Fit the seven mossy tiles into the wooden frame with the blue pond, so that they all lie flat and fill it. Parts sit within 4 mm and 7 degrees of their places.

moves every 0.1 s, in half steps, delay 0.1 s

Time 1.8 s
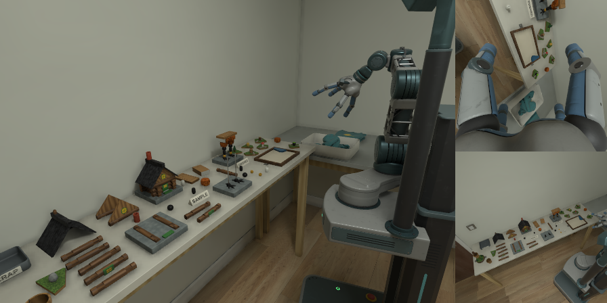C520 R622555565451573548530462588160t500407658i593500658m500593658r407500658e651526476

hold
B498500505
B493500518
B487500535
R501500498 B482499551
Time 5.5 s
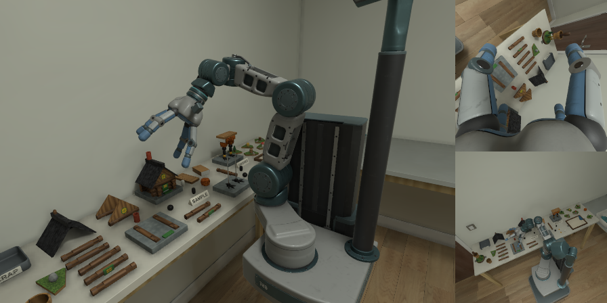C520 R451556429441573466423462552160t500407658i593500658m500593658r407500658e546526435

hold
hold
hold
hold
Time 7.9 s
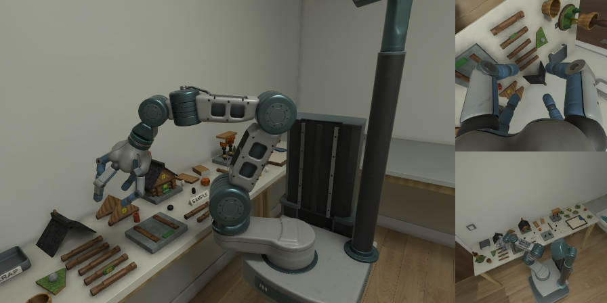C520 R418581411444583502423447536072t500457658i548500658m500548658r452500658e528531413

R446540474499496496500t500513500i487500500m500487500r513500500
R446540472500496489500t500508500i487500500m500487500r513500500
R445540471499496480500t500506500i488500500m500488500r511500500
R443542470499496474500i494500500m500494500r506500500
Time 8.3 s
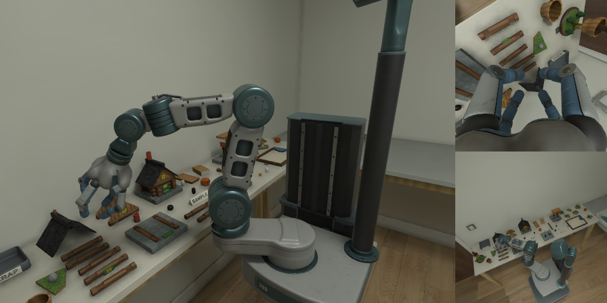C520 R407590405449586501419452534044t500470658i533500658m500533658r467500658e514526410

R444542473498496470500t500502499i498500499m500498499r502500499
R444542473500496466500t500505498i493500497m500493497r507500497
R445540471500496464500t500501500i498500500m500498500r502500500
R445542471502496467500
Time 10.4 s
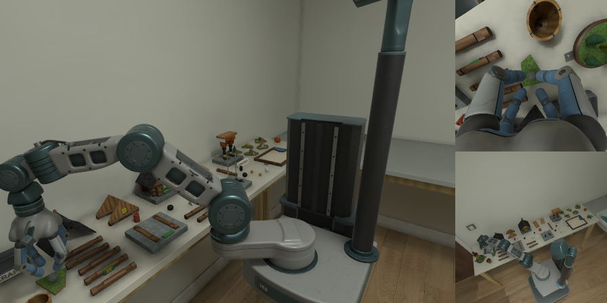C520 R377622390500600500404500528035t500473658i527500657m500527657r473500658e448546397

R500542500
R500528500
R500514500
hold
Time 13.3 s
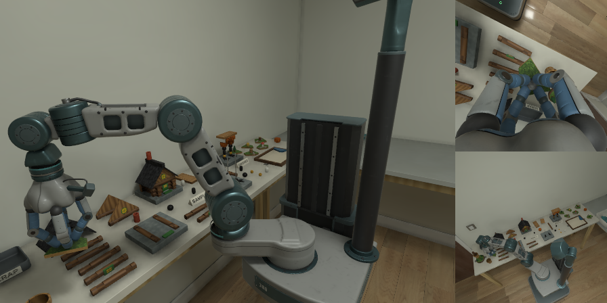C520 R403592380499600500418500443016t500484656i517500658m500520657r486500657e473529399

R570422472501434498500
R562428476501444498500
R550442480501460498500
R536460483501476498500
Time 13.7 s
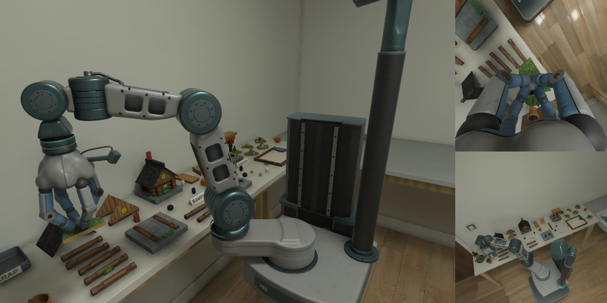C520 R417576374499600500452500412016t500484656i517500658m500520657r486500657e483525400

R523476489501486498500
R512488496t500510495i480501489r515501492
R505494498
hold
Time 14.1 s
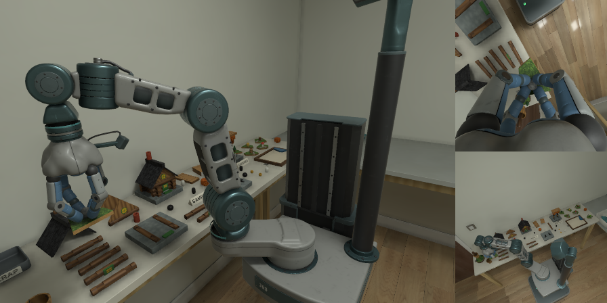C520 R422570372500600500463500407016t500484656i517500658m500520657r486500657e486525400

R500500500
hold
hold
hold
Ri480501489r514501492 B498500499
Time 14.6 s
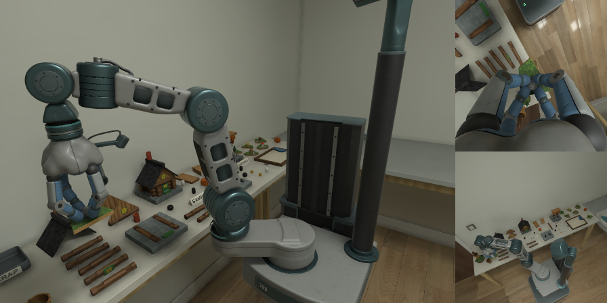C520 R422570372500600500463501407016t500484656i517500657m500520657r486500657e486525400

Ri480501489r514501492 B493500496
Ri480501489r514501492 B486500492
Ri480501489r514501492 B478500488
Ri480501489r514501492 B470500485
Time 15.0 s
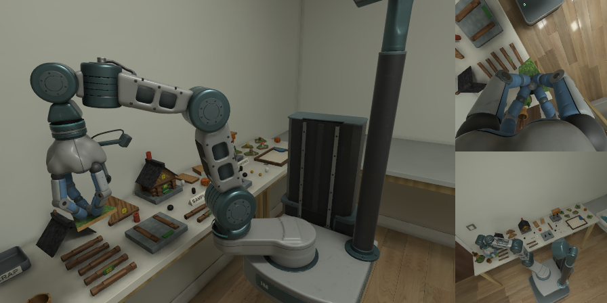C520 R424570376501600501462501408016t500484656i517500657m500520657r486500657e487525403

Ri480501489r514502492 B463501482
Ri480502489m499480490r514502493 B456501478
R501500503i480502489m499480490r514502493 B450501476
Ri480502489r514502493 B445501474
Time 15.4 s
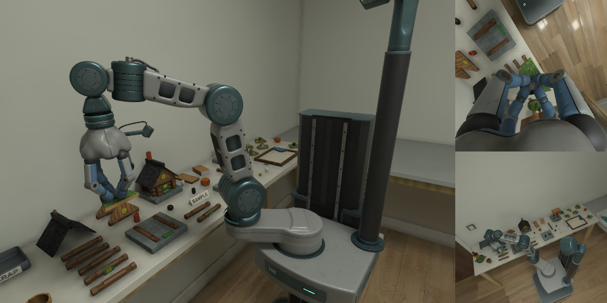C520 R432570395501600501457501410016t500484656i517500657m500520657r486500657e497525418

Ri480502489m499480489r514502492 B441502470
Ri480502489m499480489r514502492 B437502467
Ri480502489m499480489r514502492 B434502467
Ri480502489m499480489r514502493 B431502466
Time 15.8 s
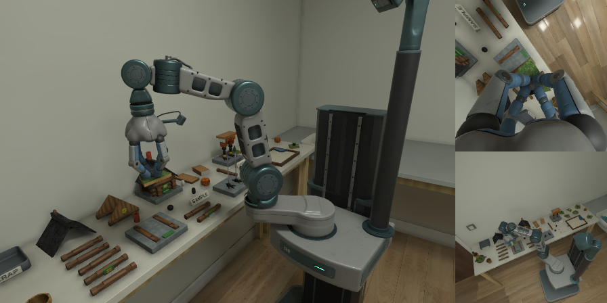C520 R447570425501600500449501414016t500484656i517500657m500520657r486500657e514525443

Ri480502489m499480489r514502493 B429502464
Ri480502489m499480489r513502493 B429502464
Ri480502489m499480489r514502493 B429502464
Ri480502489m499480489r514502493 B430503464
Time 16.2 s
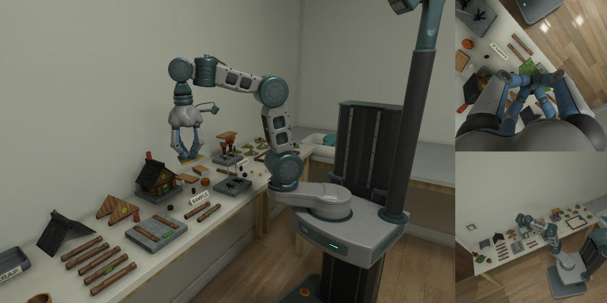C520 R469570459501600500440501420016t500484656i517500657m500520657r486500657e537525469

Ri480502489m499480489r514502493 B432503465
Ri480502489m499480489r513502493 B435502468
Ri480502489m499480489r513502493 B438502471
Ri480502489m499480489r513502493 B442502471
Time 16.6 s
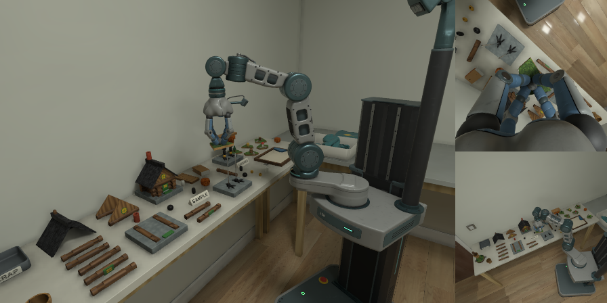C520 R494570490501600500432500427016t500484656i517500657m500520657r486500657e563525493

Ri480502489m499480489r513502493 B447502473
Ri480502489m499480489r513502493 B453501478
Ri480502489m499480489r513503493 B460501481
Ri480502489m499480489r513503493 B466501483
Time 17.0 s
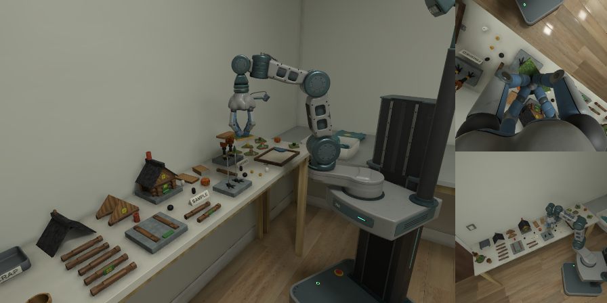C520 R515570512500600500426500433016t500484656i517500657m500520657r486500657e584525509

R498500499i480503489m499480489r513503493 B473501486
Ri480503489m499480489r513503493 B481501491
Ri480503489m499480489r513503493 B489500495
Ri480503489m499480489r513503493 B496500497
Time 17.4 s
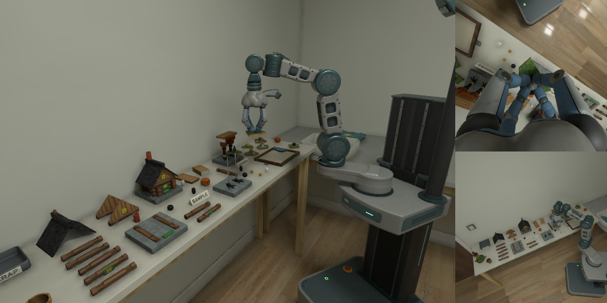C520 R528570523500600500423500436016t500484656i517500657m500520657r486500657e596525517

Ri480503489m499479489r513503493 B499500492
Ri480503489m499479489r513503493 B500500480
Ri480503489m499479489r513503493 B500500467
Ri480503488m499479488r513503493 B500500456
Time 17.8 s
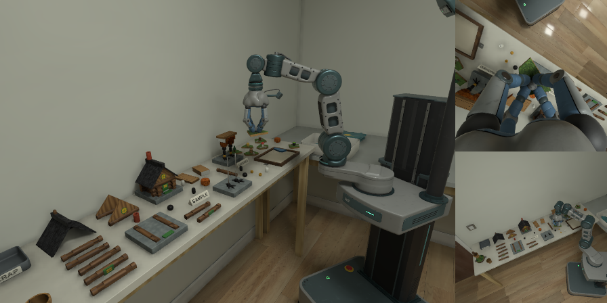C520 R529570526501600500422501438016t500484656i517500657m500520657r486500657e598525519

R499500502i480503488m499479488r513503493 B500500447
R501500503i480503489m499479489r513503494 B501500440
Ri480503489m499479489r513503493 B501500433
Ri480503489m499479489r513503493 B500501428
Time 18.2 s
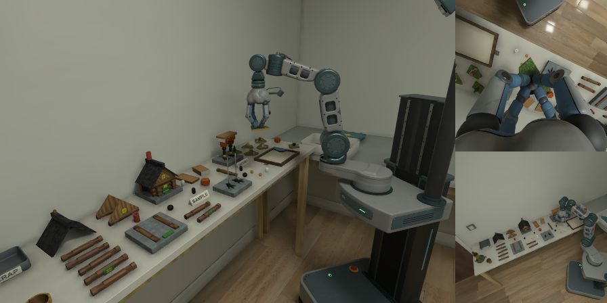C520 R534570546501600500413501451016t500484656i517500657m500520657r485500657e601525528

Ri480503489m499479489r513503493 B500500424
Ri480503489m499479489r513503493 B500500422
R500500500i480503489m499479489r513503493 B500500422
Ri480503489m499479489r513503493 B500500424
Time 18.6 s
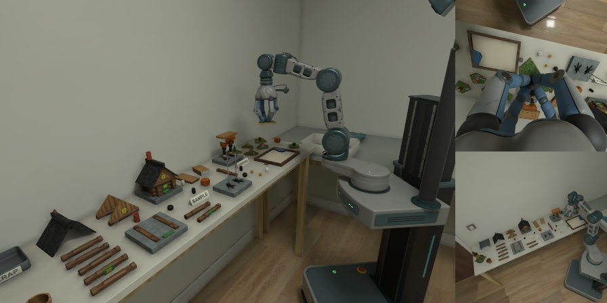C520 R548570573501600500404501471016t500484656i517500657m500520657r485500657e609525541

Ri480503489m499479488r513503493 B500500427
Ri480503489m499479488r513503493 B500501433
Ri480503489m499479488r513503493 B500501440
Ri480503489m499479488r513503493 B501501449
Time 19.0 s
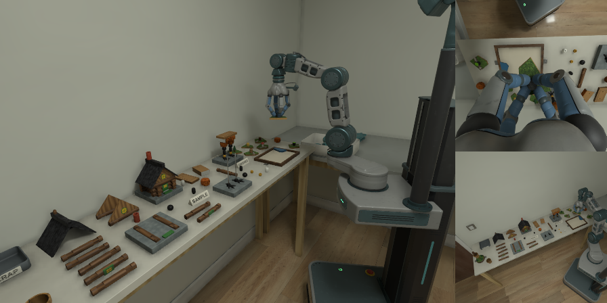C520 R567570596501600500400501493016t500484656i517500657m500520657r485500657e619525551

R498500499i480503489m499479488r513503493 B501501459
R496500499t500509496i480503489m499479488r513503493 B500501470
Ri480503489m499479488r513503493 B500501481
Ri480503489m499479488r513503493 B501501491
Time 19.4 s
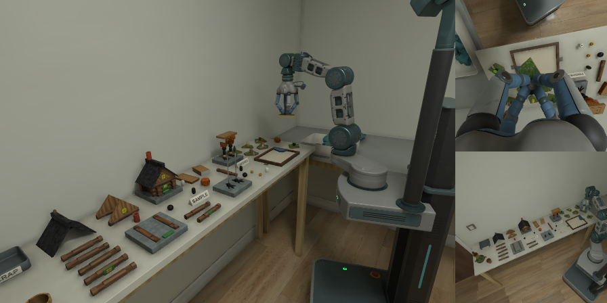C520 R579570607500600500400501506016t500484657i517500657m500520657r485500657e626525555

R496500499i480503489m499479488r513503493 B509501490
Ri480503489m499479488r513503493 B522500476
R497502501i480503489m498479488r513503493 B537499454
R501502504500500500500i480503489m498479488r513503493 B548497437
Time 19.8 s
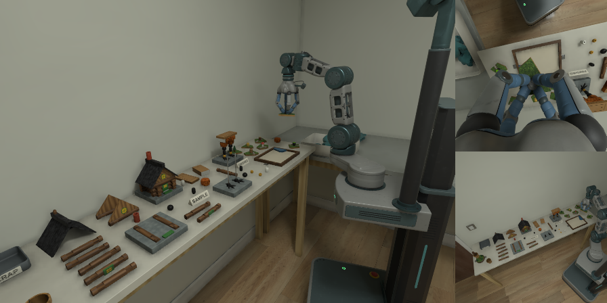C520 R579570610500600500400500509017t500484657i517500657m500520657r485500657e623525558

Ri480503489m498479488r513503493 B555496430
Ri480503489m498479488r513503493 B556496430
Ri480503489m498479488r513503493 B551496437
Ri480503489m498479488r513503493 B542497448
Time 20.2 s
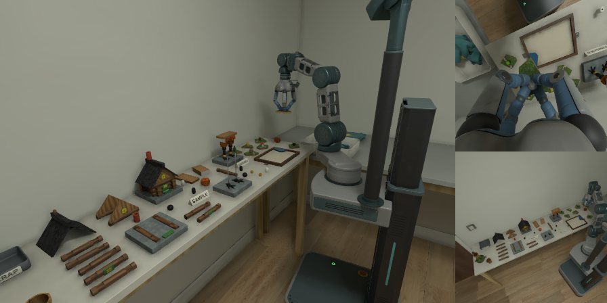C520 R580570633500600500404500528017t500484657i517500657m500520657r485500657e614525573

Ri480503489m498479488r513503493 B530498464
Ri480503489m498479488r513503493 B515499483
Ri480503489m498479488r513503493
R501498496i480503489m498479488r512503493
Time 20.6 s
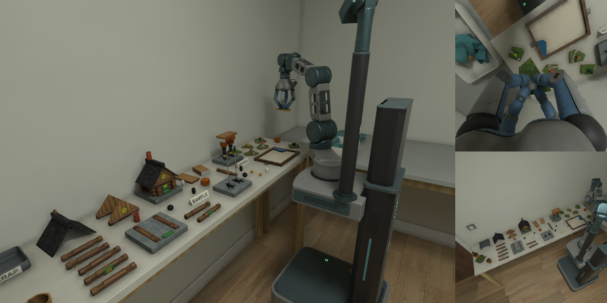C520 R583570647500600500408501539017t500484657i517500657m500520657r485500657e610525583

Ri480503489m498479488r512503493
Ri480503489m498479488r512503493
Ri480503489m498479488r512503494
Ri480503489m498479488r512503494
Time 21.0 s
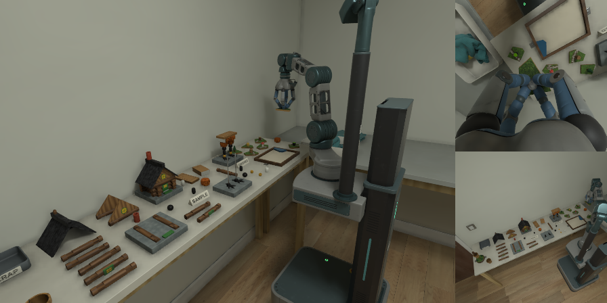C520 R583570647500600500408500538016t500484657i517500657m500520657r485500657e610525583

Ri480503489m498479488r512503494
Ri480503489m498479488r513503494
Ri480503489m498479488r513503494
Ri480503489m498479488r513503493
R500506494500496500500i480503489m498479488r513503493 B500500500
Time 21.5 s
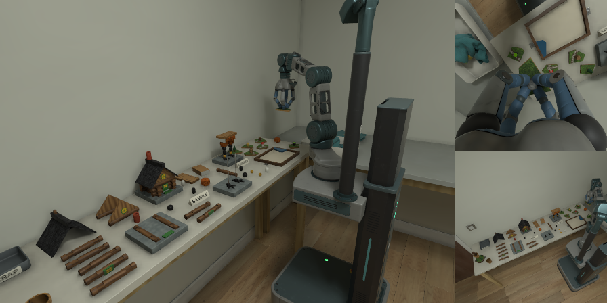C520 R583570646500600500408500538017t500484657i517500657m500520657r485500657e610525583

R497518478500488500500i480503489m498479488r513503493
R495534460500476500500i480503489m498479488r513503493
R492552442500458500500i480503489m498479488r513503493
R491562431500444500500i480503489m498479488r513503493
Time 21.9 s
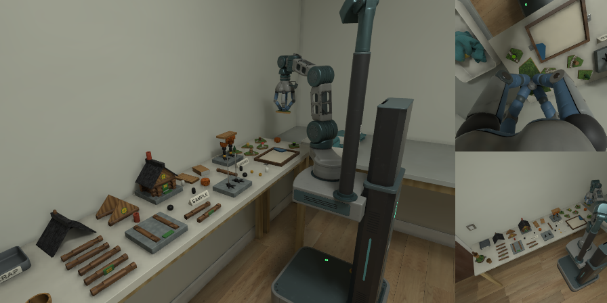C520 R583574642500600500405500530016t500484657i517500657m500520657r485500657e612524578

R492564429500436500500i480503489m498479488r513503493
R492562433500432500500i481503489m498479488r513503493
R493558438500432500500i481503489m498479488r513503493
R495556438500432500500i481503489m498479488r513503493
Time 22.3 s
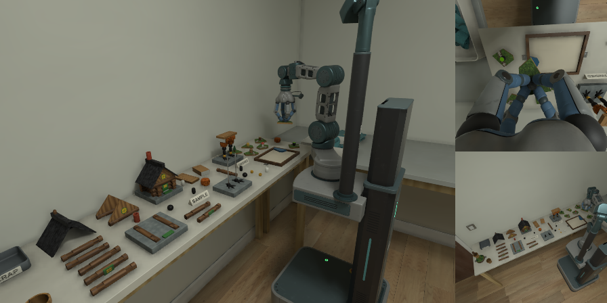C520 R581587628500600500401500486016t500484657i517500657m500520657r485500657e620524567

R495556438500432500500i480503489m498479488r513503493
R492560440498432499500i480503489m498479488r513503493
R492564440498432499500i481504489m498479488r513503493
R492572440499434502500i481504489m498479488r513503493
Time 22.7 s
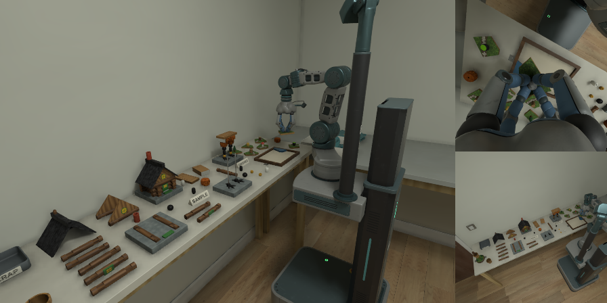C520 R579600615500600501419501441016t500484657i517500657m500520657r485500657e627525562

R492582440499438502500i481504489m498479488r513503493e525502503
R494582447500452500500i481504489m498479488r513503493e513496516
R498570465498474499500i481504489m498479488r513503493e501494520
R499552480i481504489m498479488r513503493e493494519
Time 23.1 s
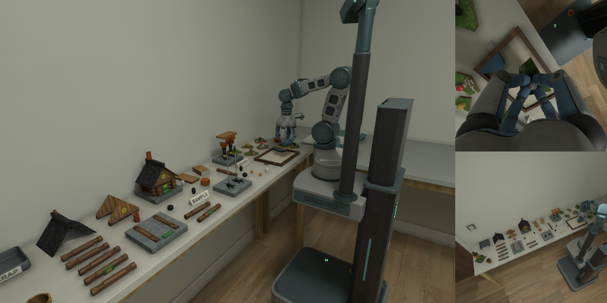C520 R578616603500600501452501412016t500484657i517500657m500520657r485500657e631525562

R499536491499498502500i481504489m498479488r513503493e493496514
R499520497i481504489m498479488r513503493e495496509
R500508500i481504489m498478488r513503493e498498506
Ri481504489m498478488r513503493e501500504
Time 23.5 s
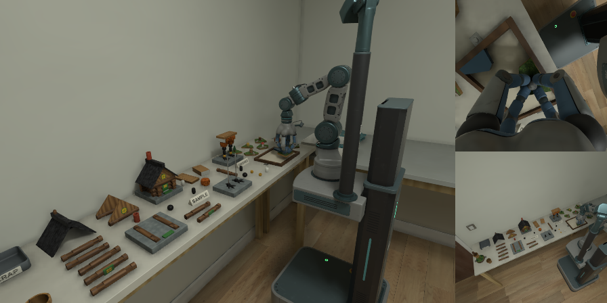C520 R577624600500600500456500410016t500484657i517500657m500520657r485500657e630524565

Ri481504489m498478488r513503493
Ri481504489m498478488r513503493
R499500502i481504489m498478488r513503493
Ri481504489m498478487r513503493
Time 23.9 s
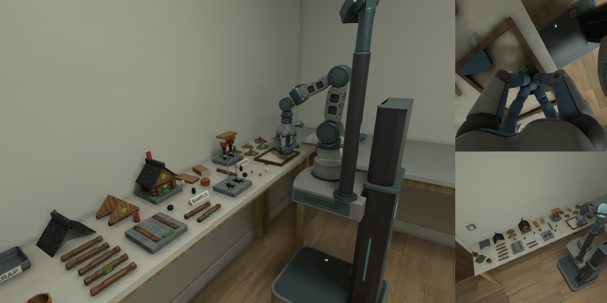C520 R577625600500600500455500410016t500484657i517500657m500520657r485500657e630524566

R500500500i481504489m498478487r513503493
Ri481504490m498478488r513503493
Ri481504490m498478488r513503493
R497502501501498498500i481504490m498478488r513503493
R492502504504496495500i481504489m498478488r513503493
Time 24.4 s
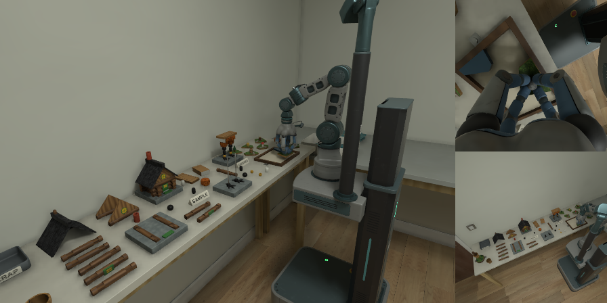C520 R577625601500600500456500410016t500484657i517500657m500519657r486500657e630524566

R492506504i481504489m498478488r513503493
R497510503i481504489m497478488r513503493
R502512501i481504490m497478488r513503493
R500512500t499510495i481504490m497478488r513503493
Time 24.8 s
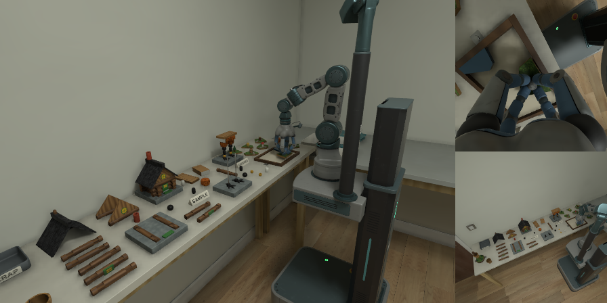C520 R576626601502600502457502410016t500484657i517500657m500519657r485500657e627524567

R500510500t499510495i481504490m497478488r513503493
R501510498t499510495i481504490m497478488r513503493
R503508499t499510495i481504489m497478487r513503493
R503508497t499510495i481504489m497478487r513503493e504500508
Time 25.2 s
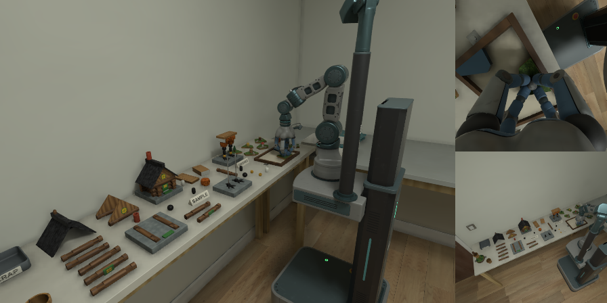C520 R577629601502600502457502410016t500484657i517500657m500520657r486500657e626523568

Rt499510495i481504490m497478488r513503493
Rt499510495i481504490m497478488r513503493
Rt499510495i481504490m497478488r513503493
Rt499510495i481504490m497478488r513503493
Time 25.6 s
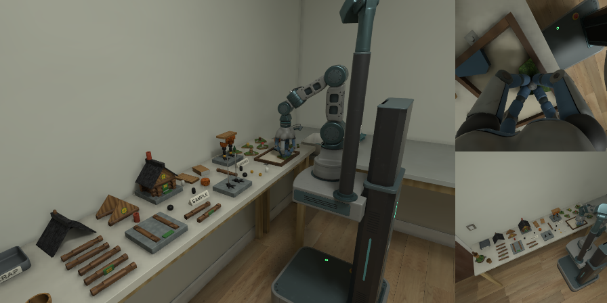C520 R577629601502600502457503410016t500484657i517500657m500520657r486500657e627524569

Rt499510495i481504489m497478487r513503493
Rt500507496i485503492m498483491r510502495
Rt500503499i495501498m499494498r503501499
R500498500t500499500i501500500m500501500r499500500
Rt500497500i503500500m500503500r497500500
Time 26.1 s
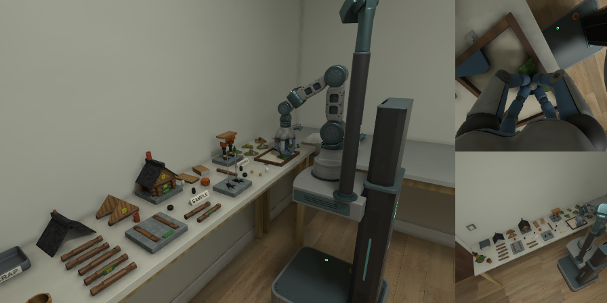C520 R577629601502600502457503410018t500484657i518500658m500520657r485500657e627524569

R501496498t500495500i505500500m500505500r495500500
Rt500492500i507500500m500507500r490500500
Ri505500500m500505500r492500500
Rm500501500r495500500
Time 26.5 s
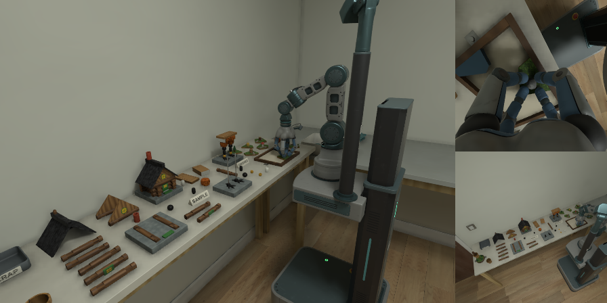C520 R577629601502600502457502410030t500477657i524500658m500526657r478500657e627523569

Rm500498500
hold
R499488502t500498500i502500500m500501500r498500500
R497466501m500501500
R484444509502500501500
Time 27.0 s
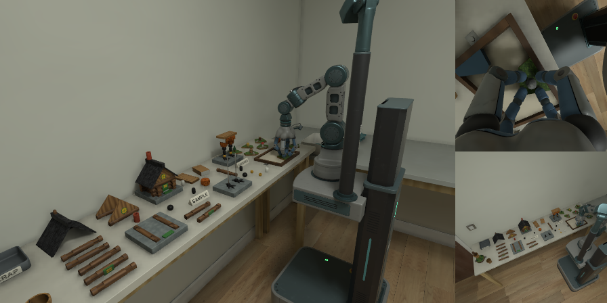C520 R577628601502600502457502410032t500474657i525500658m500526657r475500657e628523568

R460426522
R434430535506498507500
R413450547516498514500
R400476553521498518500
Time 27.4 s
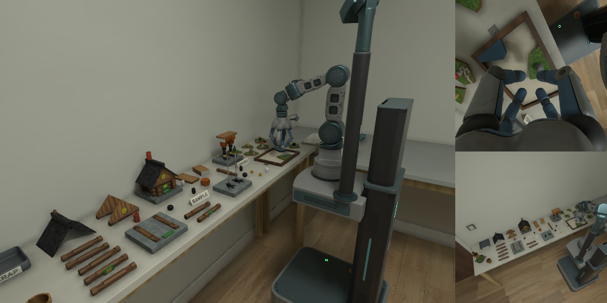C520 R569615605500600504458504410035t500473657i527500658m500527657r473500657e627523568

R392494556516498514500
R389504559502496505500
R389512559484498490500
R403520554476498483500
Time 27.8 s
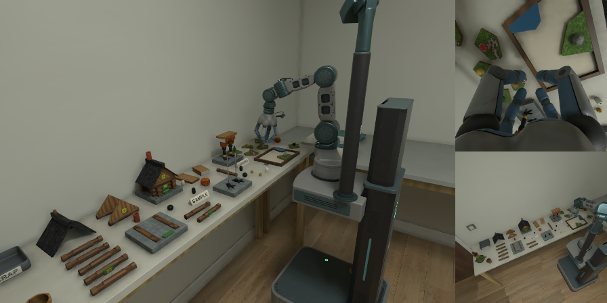C520 R548612617491599513459508409035t500473657i527500658m500527657r473500657e613524575

R425528541483498487500
R455526524493500495500
R479522511498500499500e476518519
R492516504
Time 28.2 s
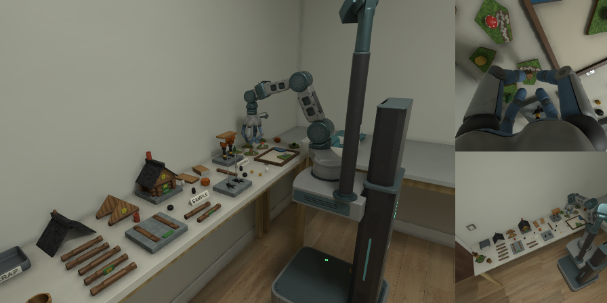C520 R532616625500600500460500408035t500473657i527500658m500527657r473500657e590530587

hold
R500502500
hold
hold
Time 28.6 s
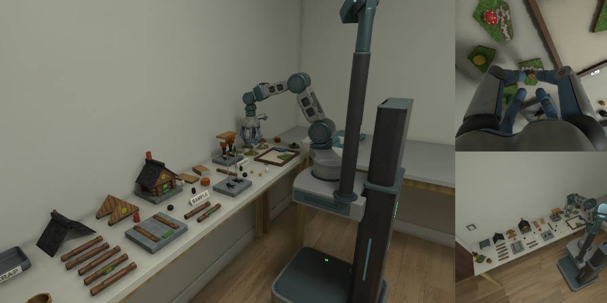C520 R531619626500600500460500408035t500473657i527500658m500527657r473500657e589532588

hold
hold
R499518497
R499536497
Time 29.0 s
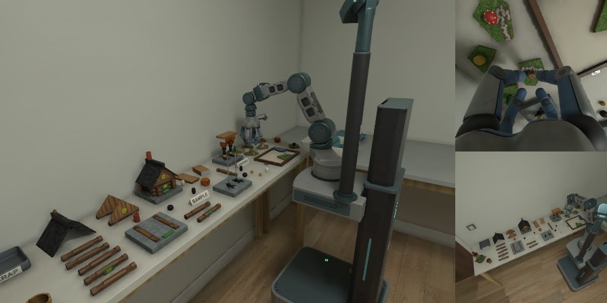C520 R531619626500600500460500408035t500473657i527500658m500527657r473500657e589532588

R499548497
R500548500t500504500i495500500m500495500r505500500
R500538500
R500524500t500504500i495500500m500495500
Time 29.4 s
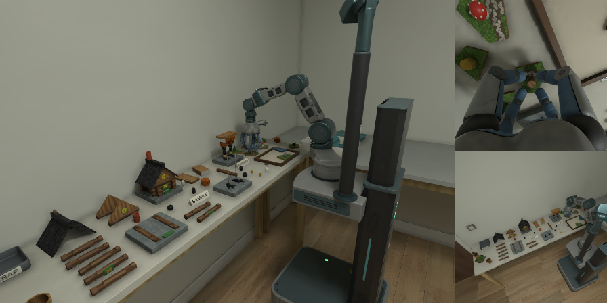C520 R531628625500600500460500408031t500474657i525500658m500525658r475500657e587533590

R500510500t500504500i494500500m500495500r505500500
Rt500504500i494500500m500495500r505500500
Rt500504500i494500500m500495500r505500500
Rt500504500i494500500m500495500r505500500
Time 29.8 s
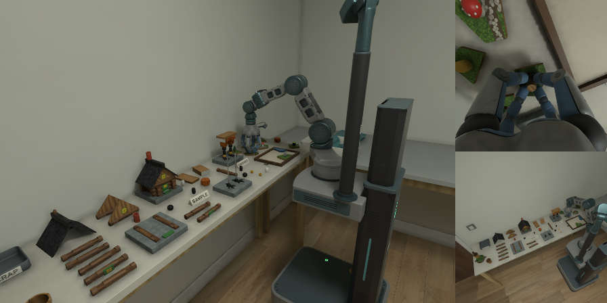C520 R531631625500600500460500408021t500479657i519500658m500519658r481500657e586534590

Rt500504501i497500500m500495500r502500500
Rt500504500i499500499m500500499r500500499
Rt500501499i494500497m500495498r505500498
R500502500t500505496i487500494m500488494r512500494
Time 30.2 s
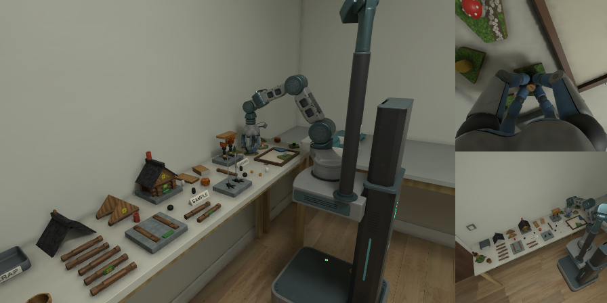C520 R531630625500600500460500408016t500483658i517500658m500518658r481500658e586534590

Rt500509494i481500490m500481490r519500491
R500490500t500511494i480500489m500480489r519500490
R503470499r519500490
R516446497500510500500
R538430495500526500500
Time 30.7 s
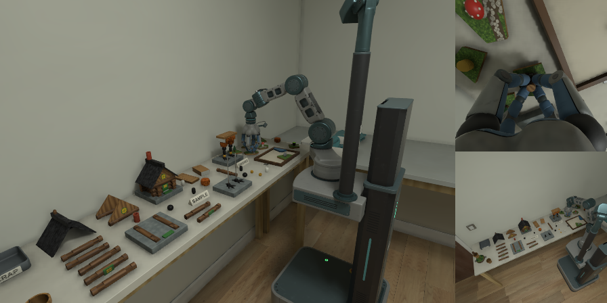C520 R531628625500600500460500408013t500484656i516500658m500516657r483500657e587533590

R562432493500544500500
R583448490500556500500
R590468488500564500500
R590482488498566499500
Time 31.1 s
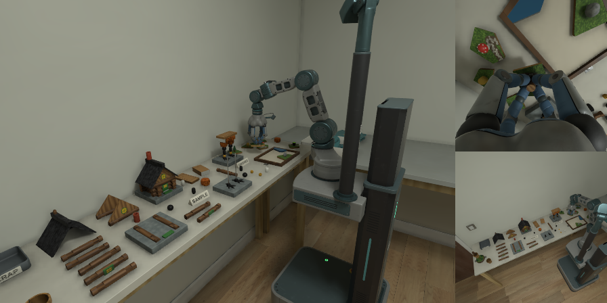C520 R543615624500600501436500423013t500484656i516500658m500516657r483500657e599528584

R587492489498566499500
R585498489498566499500
R588502487498566499500
R591508489498566499500
